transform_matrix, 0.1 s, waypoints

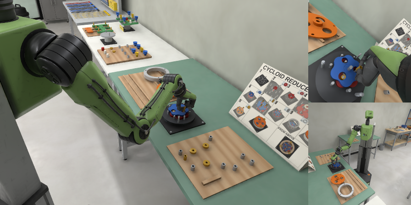R 593 -315 905, 0 0 -100, 89 -46 0, 2, tips 18 34 106, 19 57 108, 7 45 64, -10 42 57. Base. Camera -292 -606 1570, 73 38 -56, 47 -88 2
matrix: 0.461 0.888 -0.004 0.593 0.888 -0.461 -0.003 -0.315 -0.004 -0.002 -1.000 0.905; gripper: 0.002; thumb: 0.018 0.034 0.106; index: 0.019 0.057 0.108; middle: 0.007 0.045 0.064; ring: -0.010 0.042 0.057
base: 0.000 0.000 0.000

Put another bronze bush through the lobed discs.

matrix: 0.465 0.885 0.001 0.593 0.885 -0.465 -0.006 -0.315 -0.005 0.003 -1.000 0.901; gripper: 0.001; thumb: 0.018 0.037 0.104; index: 0.020 0.053 0.106; ring: -0.010 0.040 0.058
base: 0.000 0.000 0.001
